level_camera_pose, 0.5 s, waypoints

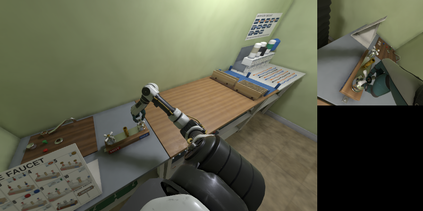R -125 536 448, 0 100 0, -87 0 -49, 10, tips 15 29 124, 15 64 125, 6 44 66, -10 42 59, -22 41 53. Base. Head -48 42. Camera 689, 0 67 74, 100 0 0
R469634362500600500413500451010t500500500i500500500m500500500r500500500l500500500 B500500500 E500500

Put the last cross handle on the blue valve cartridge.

R469636362500600501413500451000t500504499i500495498 E501500
